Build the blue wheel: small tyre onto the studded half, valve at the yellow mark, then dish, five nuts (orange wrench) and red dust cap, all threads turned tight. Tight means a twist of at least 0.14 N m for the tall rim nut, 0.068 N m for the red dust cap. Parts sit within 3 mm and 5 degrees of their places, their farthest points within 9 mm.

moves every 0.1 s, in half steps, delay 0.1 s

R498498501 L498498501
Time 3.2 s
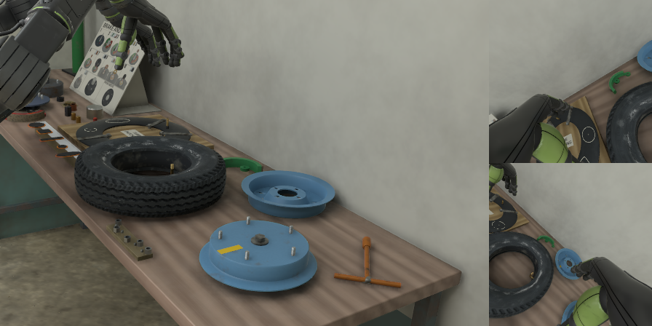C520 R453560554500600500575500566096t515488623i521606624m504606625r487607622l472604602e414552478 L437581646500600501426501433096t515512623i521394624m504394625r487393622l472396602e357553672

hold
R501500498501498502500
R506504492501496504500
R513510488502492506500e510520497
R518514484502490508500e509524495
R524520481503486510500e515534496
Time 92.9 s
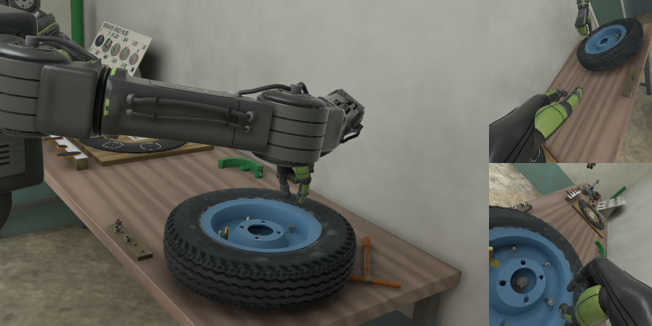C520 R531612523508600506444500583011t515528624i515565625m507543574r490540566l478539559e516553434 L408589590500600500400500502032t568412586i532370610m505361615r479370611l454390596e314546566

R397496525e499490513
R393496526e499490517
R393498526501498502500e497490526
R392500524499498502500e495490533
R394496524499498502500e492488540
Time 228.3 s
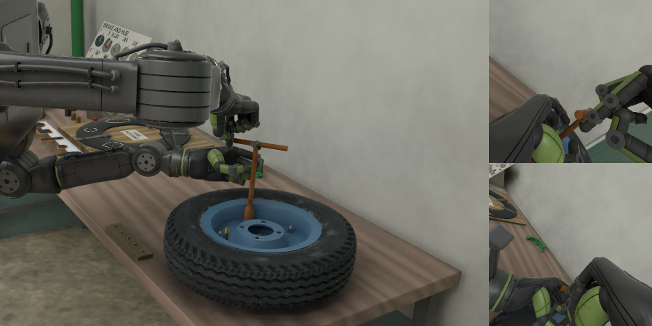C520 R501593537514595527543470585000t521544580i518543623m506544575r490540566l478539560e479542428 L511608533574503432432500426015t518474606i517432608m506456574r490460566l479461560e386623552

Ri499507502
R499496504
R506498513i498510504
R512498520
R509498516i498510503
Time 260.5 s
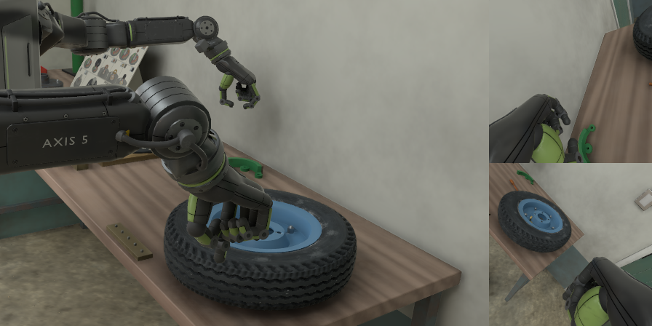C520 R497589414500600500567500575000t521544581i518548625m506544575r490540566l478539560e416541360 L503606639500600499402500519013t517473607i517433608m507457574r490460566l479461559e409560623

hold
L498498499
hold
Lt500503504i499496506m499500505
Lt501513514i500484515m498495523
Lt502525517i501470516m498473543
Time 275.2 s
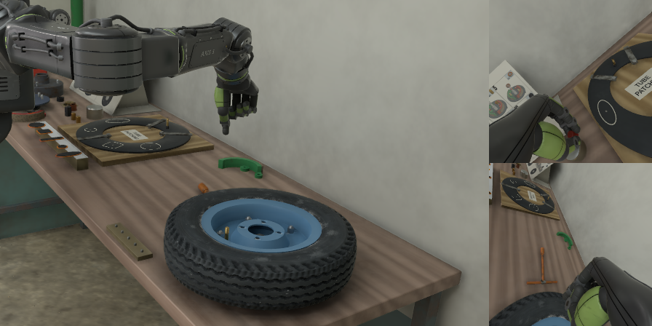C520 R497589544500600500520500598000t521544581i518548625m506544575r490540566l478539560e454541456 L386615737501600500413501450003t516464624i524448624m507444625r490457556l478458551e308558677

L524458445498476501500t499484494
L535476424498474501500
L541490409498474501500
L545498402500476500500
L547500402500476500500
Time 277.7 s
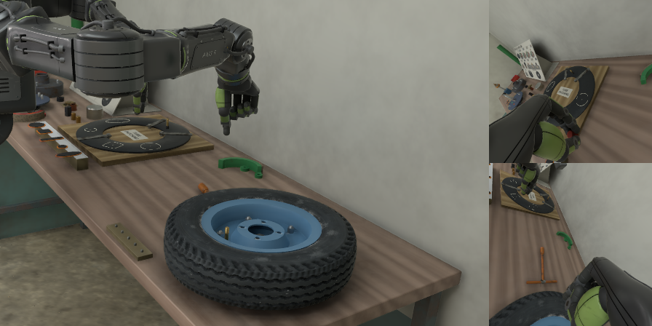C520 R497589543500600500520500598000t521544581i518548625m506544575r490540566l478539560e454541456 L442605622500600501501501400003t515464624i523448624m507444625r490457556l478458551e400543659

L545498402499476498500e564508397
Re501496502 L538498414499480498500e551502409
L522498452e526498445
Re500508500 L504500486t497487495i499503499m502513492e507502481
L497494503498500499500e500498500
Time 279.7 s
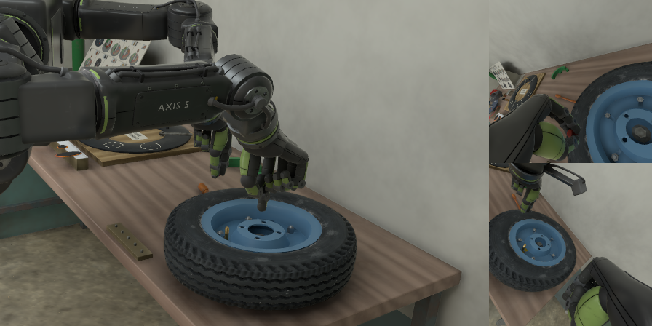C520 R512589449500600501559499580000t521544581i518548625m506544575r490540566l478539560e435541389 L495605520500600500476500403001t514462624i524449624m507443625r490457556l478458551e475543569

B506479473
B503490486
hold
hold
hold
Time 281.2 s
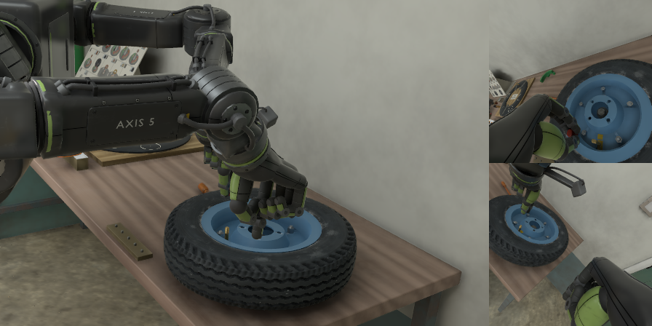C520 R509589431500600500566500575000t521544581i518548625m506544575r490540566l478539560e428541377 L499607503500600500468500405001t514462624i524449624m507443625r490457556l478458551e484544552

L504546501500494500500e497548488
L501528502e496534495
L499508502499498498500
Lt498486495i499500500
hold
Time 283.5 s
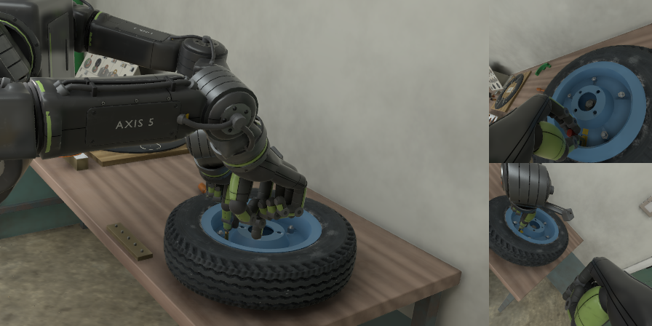C520 R509589431500600500566499575000t521544581i518548625m506544575r490540566l478539560e428541377 L501622501501600500472500404001t514463624i524449625m507443625r490457556l478458551e482558549

hold
L496494501
L496482501
L497474503
L497472503
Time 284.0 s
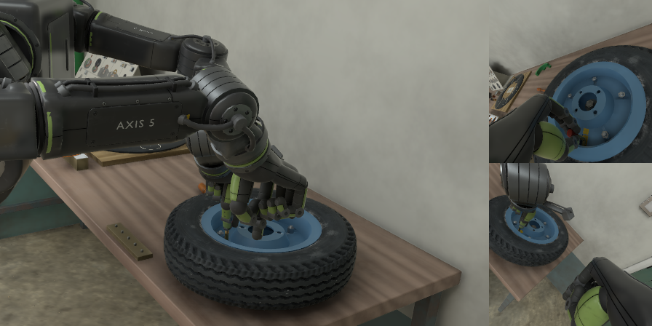C520 R509589431500600500566500575000t521544581i518548625m506544575r490540566l478539560e428541377 L501620501500600500472500404001t514463624i524449625m507443625r490457556l478458551e482557549

L497480503
hold
hold
hold
L499512502e499498496
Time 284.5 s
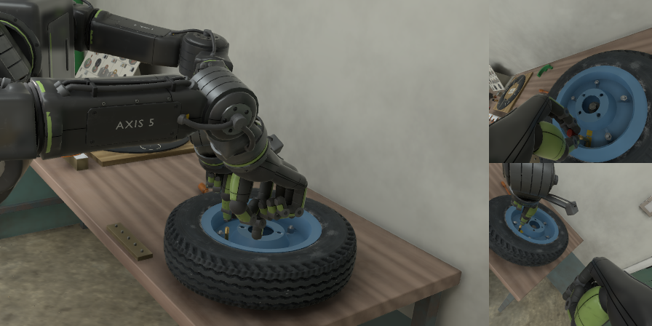C520 R509589431500600500566499575000t521544581i518548625m506544575r490540566l478539560e428541377 L501617501500600500472500404001t514463624i524449625m507443625r490457556l478458551e482555550

L501522502t500486495e498506492
L500520500e496514495
L498514501e496522493
L498510501e496520499
L497510503e496518501
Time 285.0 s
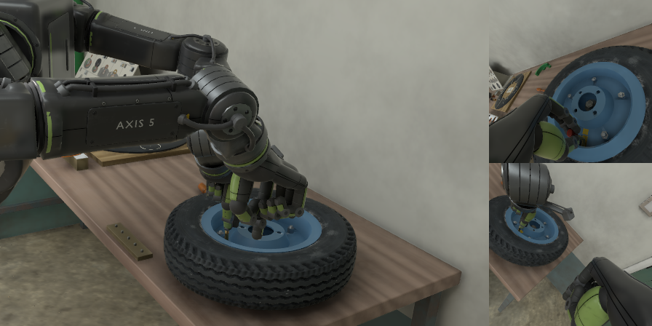C520 R509589431500600500566499575000t521544581i518548625m506544575r490540566l478539560e428541377 L501621501500600500472500404001t514463624i524449625m507443625r490457556l478458551e482557549

L497506503
hold
hold
L496500501
L496494501
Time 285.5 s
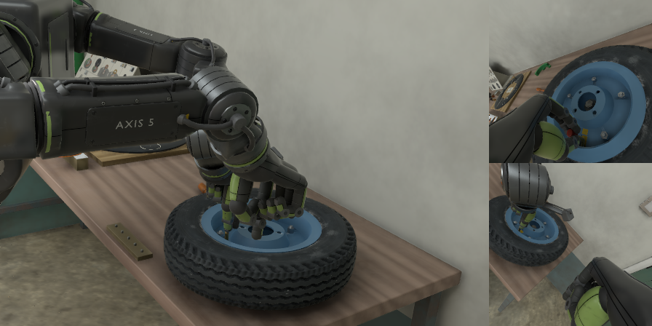C520 R509589431500600500566499575000t521544581i518548625m506544575r490540566l478539560e428540377 L501622501501600500472501404001t515463624i524449625m507444625r490457556l478458551e482559549

L495494504
L492496508
L493500506e501494502
L495504504
L499506502
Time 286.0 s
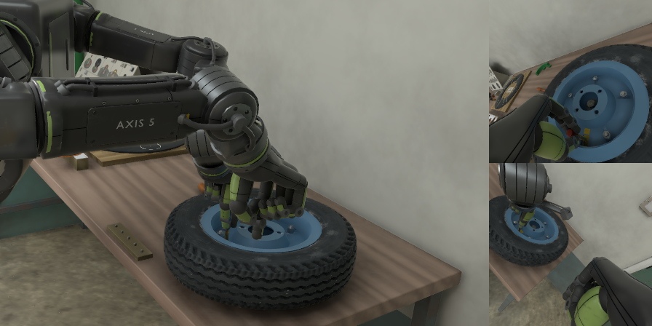C520 R509589431500600500566499575000t521544581i518548625m506544575r490540566l478539560e428540377 L500622501500600500472500404001t515463624i524449625m507443625r490457556l478458551e482559550

L499508502
L499506502
L498504501
L499502502
hold
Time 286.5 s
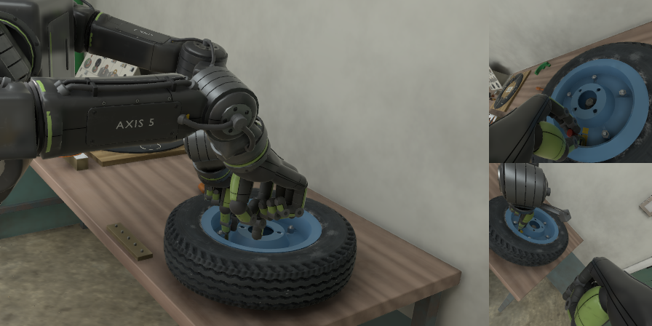C520 R509589431500600500566499575000t521544581i518548625m506544575r490540566l478539560e428540377 L500623501500600500472500404002t515463624i524449625m507443625r490457556l478458551e482559550

hold
L497502503500524500500e501508510
L496502501500550500500e501516525
L497502503499576502500e500528544
L497502503499594502500e501518562
L497502503498602501500
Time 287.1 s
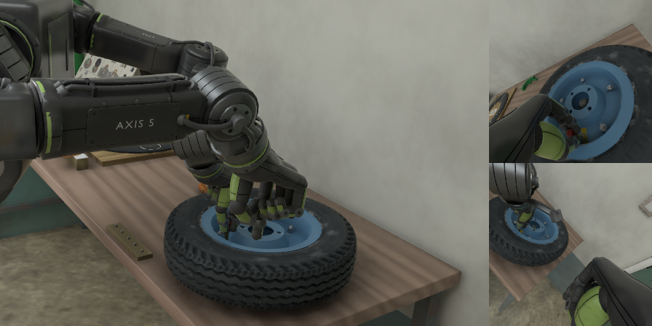C520 R509589431500600500566499575000t521544581i518548625m506544575r490540566l478539560e428541377 L500623501500600500443500418002t515463624i524449625m507444625r490457556l478458551e482562555

L495504504500606500500
L495504504500606500500
L495504504499606502500
L495504504499608502500
L495502505498606501500e484462583
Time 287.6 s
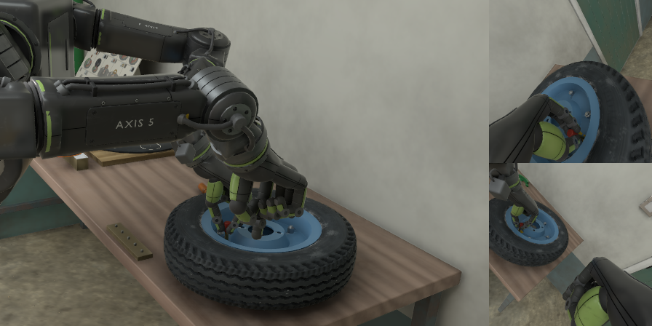C520 R509589431500600500566499575000t521544581i518548625m506544575r490540566l478539560e428540377 L500623501500600500400500500001t516463624i524448625m506444624r490457556l478458551e483556576

L495502505498606501500
L495504504501602502500e487448549
L495502504498586501500
L495502504498568501500e499442498
L495502504498560501500
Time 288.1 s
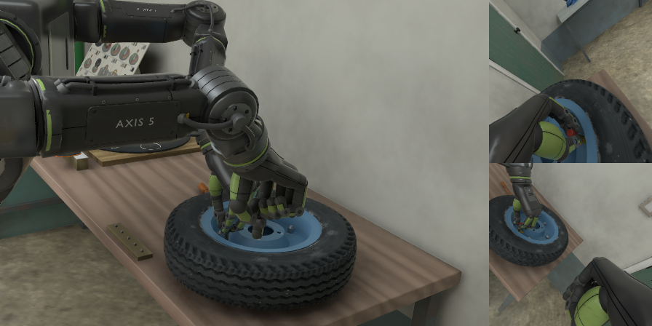C520 R509589431500600500566499575000t521544581i518548625m506544575r490540566l478539560e428540377 L499623502500600501438500579001t516463624i524448625m506444624r490457556l478458551e479544592

R496498501 L495502504501554502500
L497502503500544500500e503452468
L497500503500538500500
L497500503498536501500
L496500501498536501500e497576534
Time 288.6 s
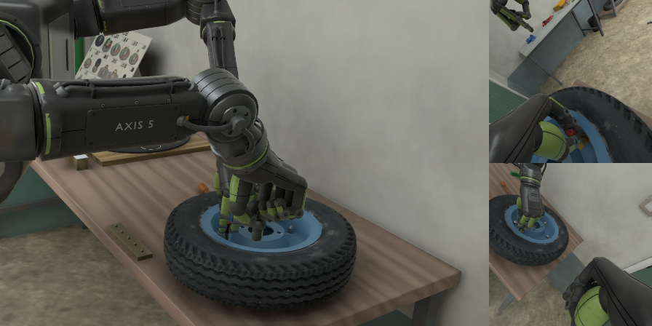C520 R509590430500600500566499575000t521544581i518548625m506544575r490540566l478539560e428541377 L500623502500600501479499598001t516463624i524448625m506445624r490457556l478458551e480531587

L494500502498536501500
L494498502498542501500e496582514
L496498501500564500500e495602497
L496498501498584501500
L497496503498596501500
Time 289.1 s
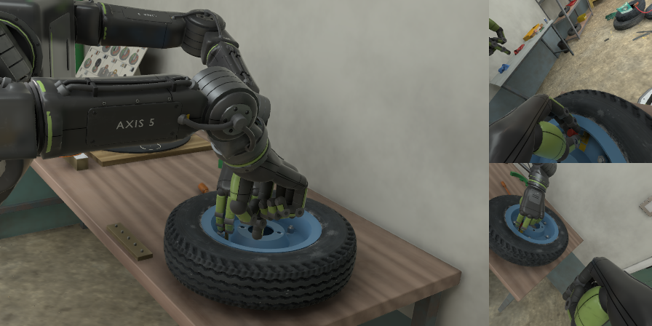C520 R509589431500600500566499575000t521544581i518548625m506544575r490540566l478539560e428541377 L500624503501600501520499598002t516463624i524448625m506445624r490457556l478458551e479553592

L498496501498602501500
L498496501498604501500
L500496500498606499500t497486495i499503498m499513493e517498389
L500496500499606498500
L500496500499606498500
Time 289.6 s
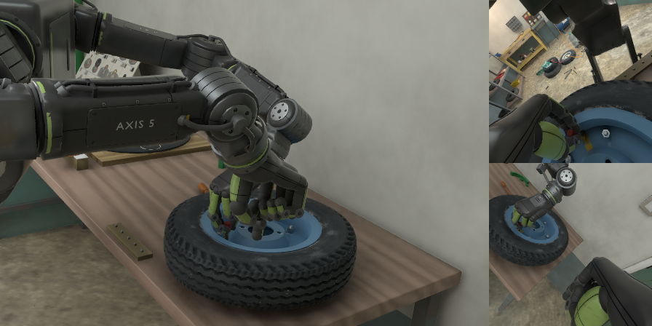C520 R509589431500600500566500575000t521544581i518548625m506544575r490540566l478539560e428541377 L500624503499600499590501544002t516463624i524448625m507445625r490457556l478458551e483560570

L500496500499604498500
L502496499501604498500
L500496500501588498500
L500496500501566498500t497489496i499503499m498511494
L500496500499538498500t499496499i499501500m499504498
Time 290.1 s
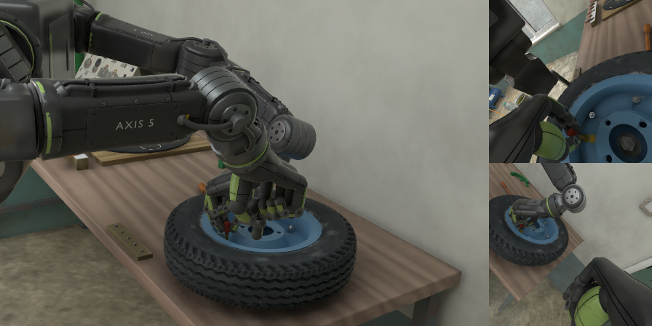C520 R509589431500600500566499575000t521544581i518548625m506544575r490540566l478539560e428541377 L500624502499600500589501455002t516463624i525447625m507445625r490457556l478458551e481559548

Lt500501500i500499500m500499500
Lt500503500i500497500m501497500
Lt499505500i500495500m501495500
L501498502501500498500t499510500i501489500m501490500r500500503l500501501
Lt499507500i500489499m500489500r500500504l501502505
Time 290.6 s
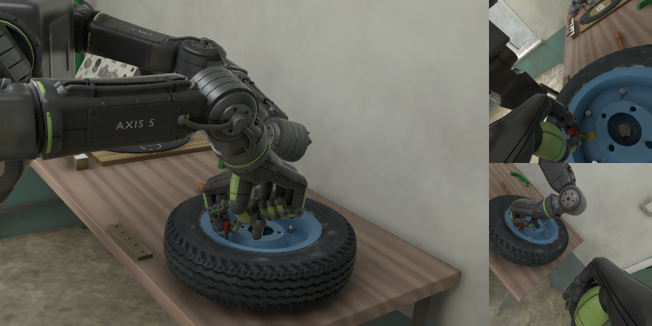C520 R509589431500600500566500575000t521544581i518548625m506544575r490540566l478539560e428541377 L500624502499600500581500441009t516466624i525443625m507441625r490457556l478458551e481558545

Li499492500m499493500r500501503l500502504
Li498498500m499499500r500502506l501502504
L497498503l500501505
L497498503500498500500r500500503
L497498503500480500500r500500502
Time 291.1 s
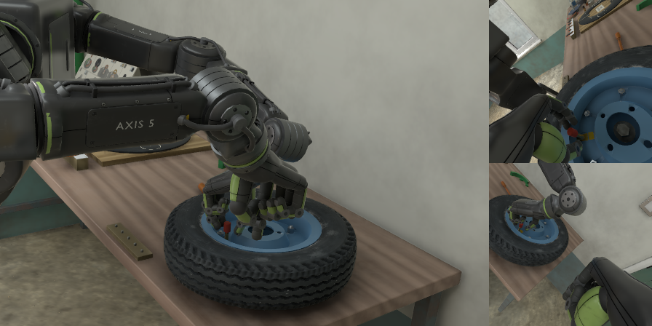C520 R509589431500600500566499575000t521544581i518548625m506544575r490540566l478539560e428541377 L501624502500600500581500441025t515473624i524433625m507433625r490459563l479461557e481558545

L497498503500456500500
L497498505499428498500
L497498505499408498500r500501501e507512562
L495496505500398500500
L495496504498394501500
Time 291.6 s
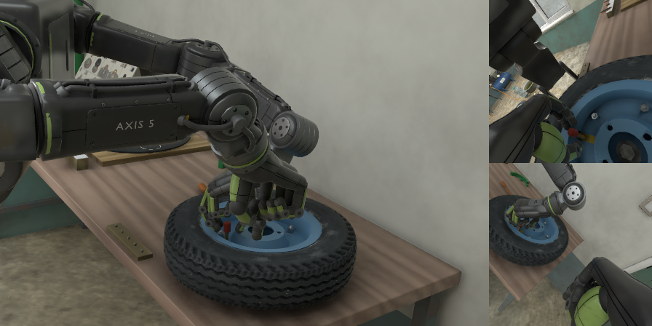C520 R509589431500600500566499575000t521544581i518548625m506544575r490540566l478539560e428541377 L500624502501600500599499486024t515473624i523434625m506433625r490459565l478461559e482561554

L494498502498396501500e493516602
L494498502500396500500
L494498502500394500500
L494498502500396500500e477500596
L494498502500402500500
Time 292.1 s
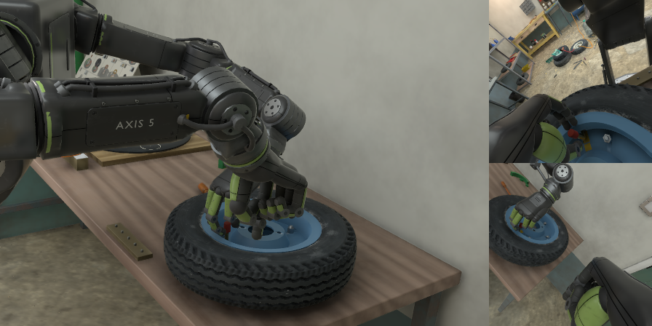C520 R509589431500600500566499575000t521544581i518548625m506544575r490540566l478539560e428541377 L500624503500600501568499574024t515473624i523434625m506433625r490460566l478461559e480564581

L494498502498408501500
L494500502500416500500
L496500501500422500500
L496500499500428500500e493490519
L496500499500428500500
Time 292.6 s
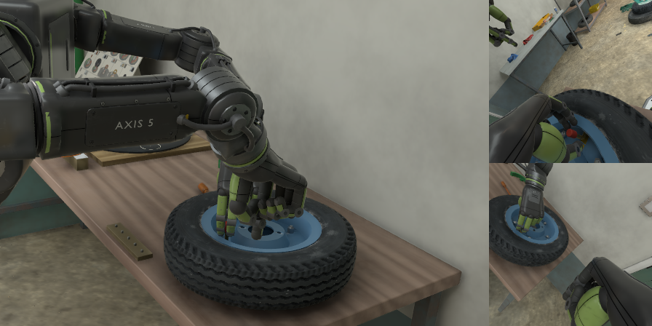C520 R509589431500600500566499575000t521544581i518548625m506544575r490540566l478539560e428541377 L500624503500600501493499600024t515473624i523434625m506433625r490460566l478461559e476559597

L496500501500426500500
L499500502502424499500i500500501
L501500502501416498500
L502500499501404498500
L502502499501396498500
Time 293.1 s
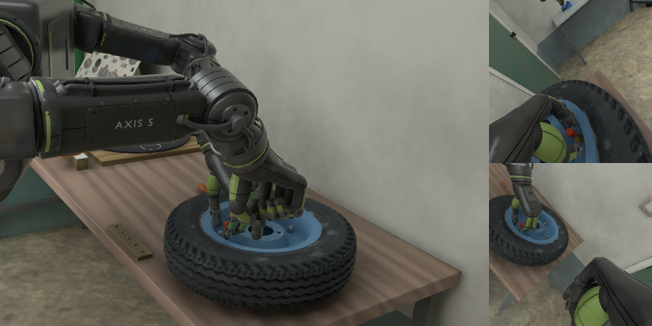C520 R509589431500600500566499575000t521544581i518548625m506544575r490540566l478539560e428541377 L499623502500600500431500572024t515473624i523435625m507433625r490460566l478461559e474565596

L502500499502394499500i501498500
L501500498502392499500i500499500
L502500499502394499500e504542397
L498500501502400499500e506522403
L498500501502404499500e518478410
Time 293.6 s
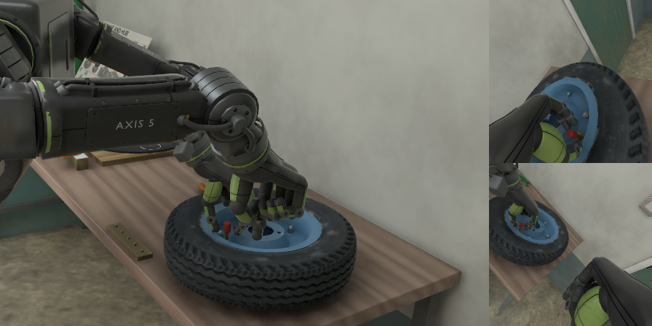C520 R509589431500600500566500575000t521544581i518548625m506544575r490540566l478539560e428541377 L500623501500600499401500484025t515473624i524433626m506433625r490460566l478461559e476579575

L499500502504404501500
L501500504504400501500t501500501
L501498504502404499500
L501498502502422499500t503500501
L499498502502446501500
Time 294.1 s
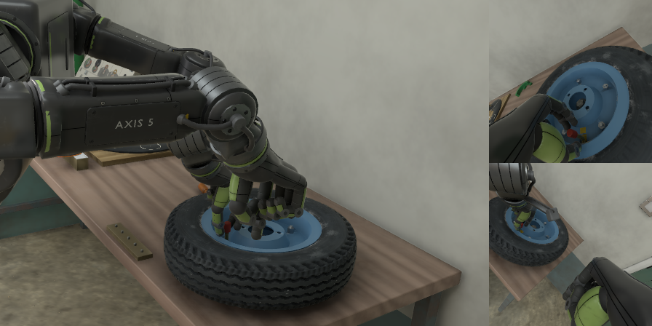C520 R509589431500600500566499575000t521544581i518548625m506544575r490540566l478539560e428540377 L500624501501600499449500414024t513472624i523433626m506433625r490460566l478461559e481565555

L499498502501472502500
Le501490489
L497500503500500500500
hold
hold
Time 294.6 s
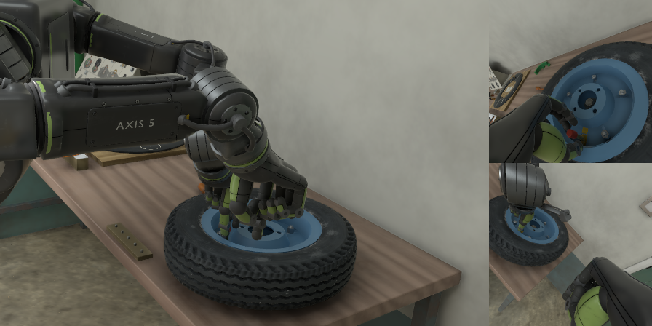C520 R509589431500600500566500575000t521544581i518548625m506544575r490540566l478539560e428541377 L500624501500600500472500404025t516473625i523433626m506433625r490460566l478461559e482560550

Lt499494500i500506500m500504501
hold
Lt499493499i500506499m500505500
Lt499492499i500506500m500506500
Lt500493499i500505500m500506500
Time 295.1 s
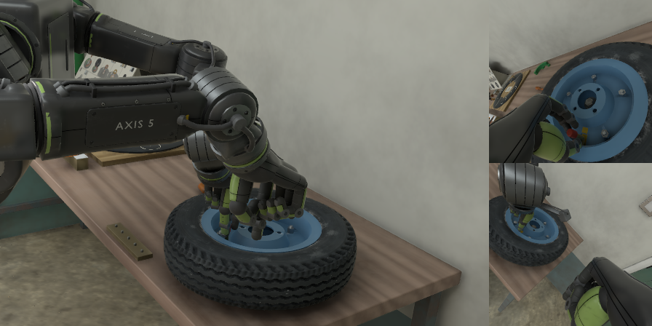C520 R509589431500600500566499575000t521544581i518548625m506544575r490540566l478539560e428541377 L500624501500600500472500404014t515468625i523440625m506438626r490460566l478461559e482560550

Li500505500m500505500
Lt500501500i500506500m500501500
Li500506500m500500499
Lt500497499i500501499m500503498
Lt501490497i499502498m499506497r500500498l501500499
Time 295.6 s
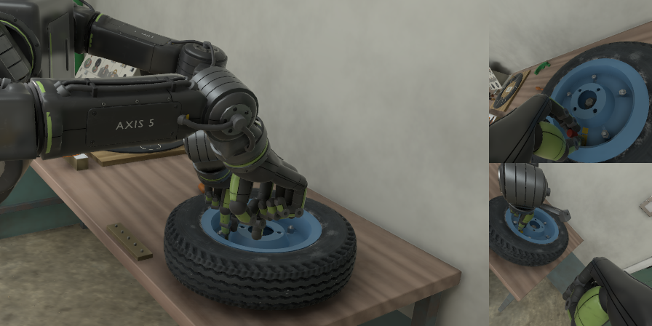C520 R509589431500600500566500575000t521544581i518548625m506544575r490540566l478539560e428541377 L500624502500600500472500404006t515465625i524447626m507441626r490460566l478461559e482561550

Lt502486495i499503497m499508497r500500497l501499497
Lt501487496i499505498
L497498503500510500500r500500497l501500497
L497498503500532500500t501489497r500500497l500500498e502500514
L497498503500558500500l500500498e501514533
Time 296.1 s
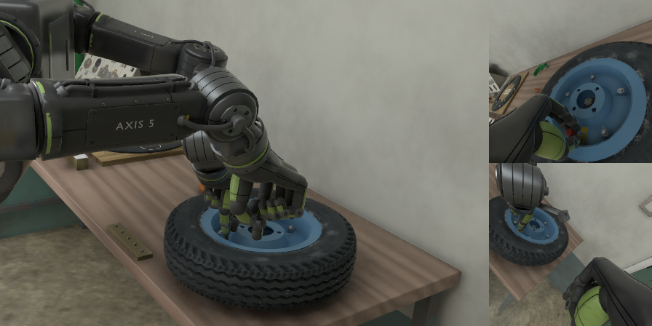C520 R509589431500600500566499575000t521544581i518548625m506544575r490540566l478539560e428541377 L500624501500600500466500406003t515463624i524446625m506443625r490460562l479461556e482560550

L497500503500584500500i498505498r500500497l500500498e500524552
L497500503498598501500e499526569
L497500503498602501500t498487495i498506497r500499497l500499498
L497500503500604500500t496487495i498507497m500507497l500499498
L495500504500606500500t494487495i498508497m500508497
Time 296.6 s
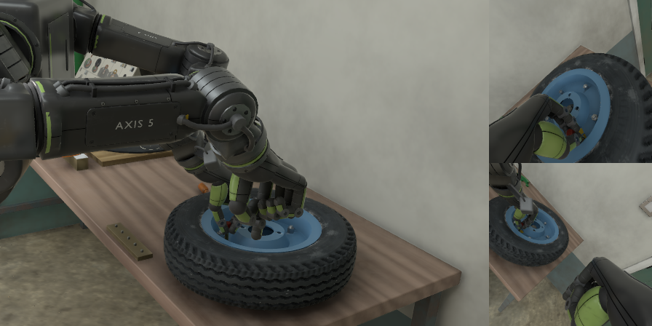C520 R509589431500600500566499575000t521544581i518548625m506544575r490540566l478539560e428541377 L500624501500600500408500460001t520460624i523446625m506444625r491459558l479460553e482564565

L495500505501606502500t493487495r499499499l500499499e494458589
L495500505501604502500r499499499l500499499
L495500505499604502500i499507497e484456577
L495500505499606502500
L497500505499596502500t492487495r500499499e489444543
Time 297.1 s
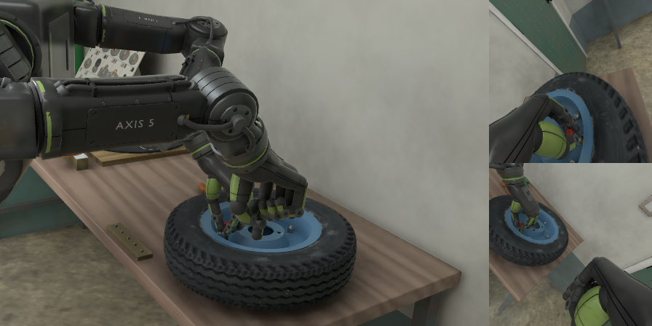C520 R509589431500600500566499575000t521544581i518548625m506544575r490540566l478539560e428541377 L499624502500600501416500554001t519460624i523447625m506443626r490458557l478459551e480553587

Re500500500 L497500505496578501500e496440514
L495500504497564503500
L495500504499558502500
L501498504500550500500i499504498r500499500e506448469
L503498503498540501500i500501500m500511495e504488484
